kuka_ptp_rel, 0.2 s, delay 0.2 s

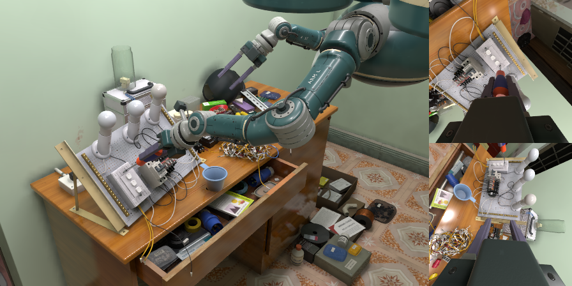R joints 53 8 -57 88 -137 64 128, 439 96 431, 43 57 -69, 75 19 63, 42. L joints -12 62 -2 89 -138 28 -8, 405 466 333, 75 15 -64, 18 89 42, 25. Torso joints 683. Camera -317 1025 909, 56 -65 -51, -75 -66 0

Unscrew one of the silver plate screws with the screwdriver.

L: PTP_REL {A1 3.11, A2 -8.22, A3 7.16, A4 0.29, A5 -0.94, A6 7.31, A7 15.44}
L: GRIP(0.0)
